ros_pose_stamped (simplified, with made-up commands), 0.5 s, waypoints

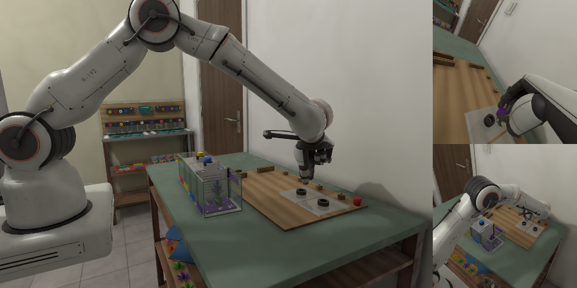R 794 -16 81, 19 17 -97, 71 65 25, 11, tips 22 51 176, 34 85 178, 8 81 177, -14 60 80, -31 60 73. Base. Camera 229 -618 353, 37 91 -19, 92 -38 -4
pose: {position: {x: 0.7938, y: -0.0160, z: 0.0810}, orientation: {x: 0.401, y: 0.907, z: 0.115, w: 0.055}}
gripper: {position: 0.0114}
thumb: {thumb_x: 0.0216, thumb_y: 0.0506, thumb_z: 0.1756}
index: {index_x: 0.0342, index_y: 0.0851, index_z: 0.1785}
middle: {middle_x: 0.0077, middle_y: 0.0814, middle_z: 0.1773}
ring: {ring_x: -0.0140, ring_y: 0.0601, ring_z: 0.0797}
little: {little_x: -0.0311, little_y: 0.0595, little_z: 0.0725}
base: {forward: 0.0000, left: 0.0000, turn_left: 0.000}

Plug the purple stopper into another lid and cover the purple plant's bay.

pose: {position: {x: 0.7796, y: -0.0126, z: 0.0695}, orientation: {x: 0.377, y: 0.914, z: 0.138, w: 0.055}}
gripper: {position: 0.0001}
thumb: {thumb_x: 0.0236, thumb_y: 0.0796, thumb_z: 0.1646}
index: {index_x: 0.0302, index_y: 0.0651, index_z: 0.1705}
middle: {middle_x: 0.0076, middle_y: 0.0676, middle_z: 0.1704}
ring: {ring_x: -0.0141, ring_y: 0.0604, ring_z: 0.0793}
little: {little_x: -0.0306, little_y: 0.0595, little_z: 0.0726}
